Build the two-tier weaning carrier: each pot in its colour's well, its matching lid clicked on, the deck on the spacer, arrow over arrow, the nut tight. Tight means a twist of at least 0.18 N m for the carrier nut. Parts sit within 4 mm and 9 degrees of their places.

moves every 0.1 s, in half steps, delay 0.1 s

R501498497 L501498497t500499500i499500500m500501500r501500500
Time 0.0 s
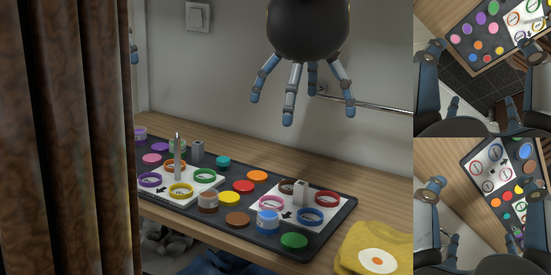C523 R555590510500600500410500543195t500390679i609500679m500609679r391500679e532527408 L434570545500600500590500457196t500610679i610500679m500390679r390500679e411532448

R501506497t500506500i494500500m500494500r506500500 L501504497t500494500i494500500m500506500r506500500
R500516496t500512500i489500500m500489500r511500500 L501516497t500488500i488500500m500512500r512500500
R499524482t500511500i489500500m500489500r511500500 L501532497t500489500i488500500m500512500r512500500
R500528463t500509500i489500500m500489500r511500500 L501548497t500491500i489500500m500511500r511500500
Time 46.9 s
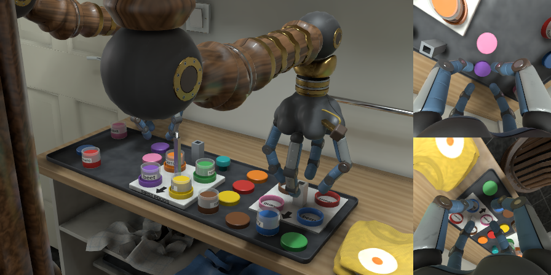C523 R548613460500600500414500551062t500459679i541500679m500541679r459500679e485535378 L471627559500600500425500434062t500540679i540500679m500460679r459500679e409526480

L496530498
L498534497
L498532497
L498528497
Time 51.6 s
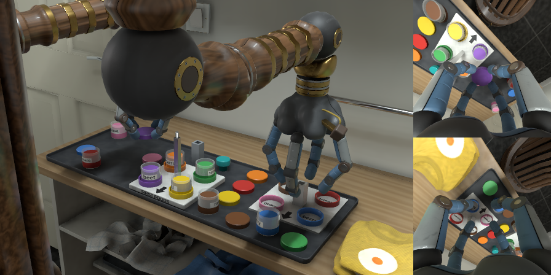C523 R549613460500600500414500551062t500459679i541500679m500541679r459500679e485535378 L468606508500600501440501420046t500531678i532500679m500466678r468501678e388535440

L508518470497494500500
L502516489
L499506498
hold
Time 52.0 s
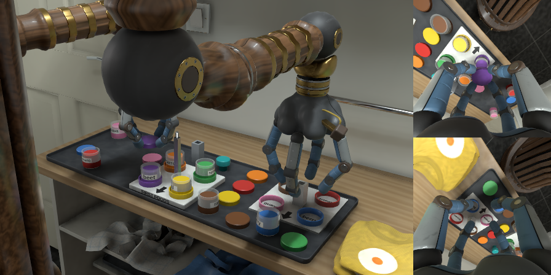C523 R549613460500600500414500551062t500459679i541500679m500541679r459500679e485535378 L469609505500600500442500419046t500531678i532500679m500466678r468501678e387535440

hold
L498498497
hold
hold
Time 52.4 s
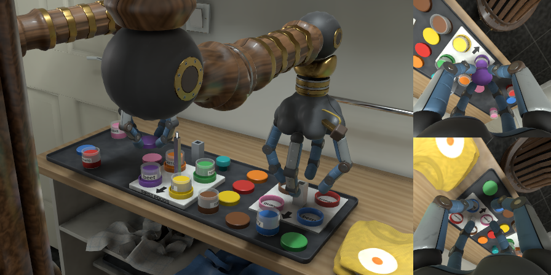C523 R548613460500600500414500551062t500459679i541500679m500541679r459500679e485535378 L469609504500600500442500419046t500531678i532500679m500466678r468501678e387535440

hold
L496516498501500494500
L495534496502502489500
L492548496504502485500
L490554497504500482500
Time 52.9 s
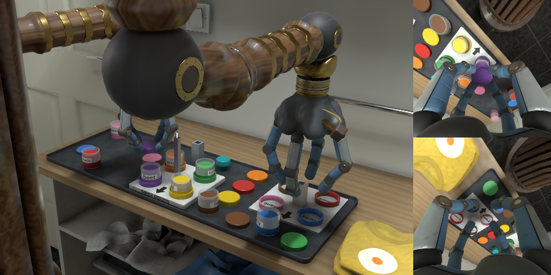C523 R549613460500600500414500551062t500459679i541500679m500541679r459500679e485535378 L469614504505600501441504419046t500531678i532500679m500466678r468501678e384535436

L492546496i487500494m501511495r512499495
L497530500
L504516502
L508508501500500500500
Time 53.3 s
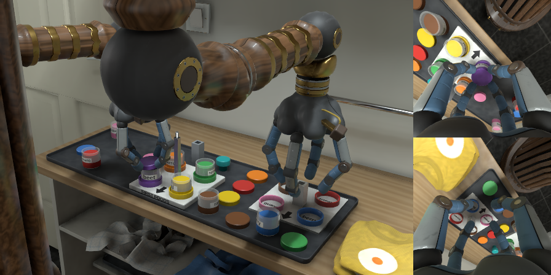C523 R548612460500600500414500551062t500459679i541500679m500541679r459500679e485535378 L468623504511599502442508419046t500531678i532500679m500466678r468501678e383535435

L510504500498500511500
L507504500496500522500
L504502499497500517500
hold
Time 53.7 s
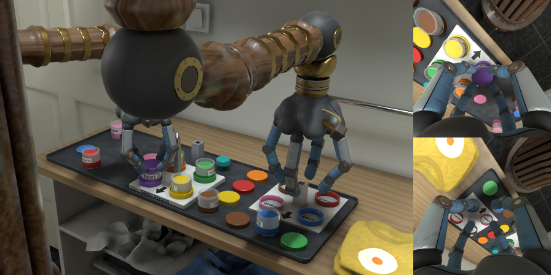C523 R548613460500600500414500551062t500459679i541500679m500541679r459500679e485535378 L470624504501600500442501419046t500531678i532500679m500466678r467501678e388535441

hold
hold
L496502498t500489495i481499491m501517492r519499491
L494506499t500485493i475499488m501524489r526499488
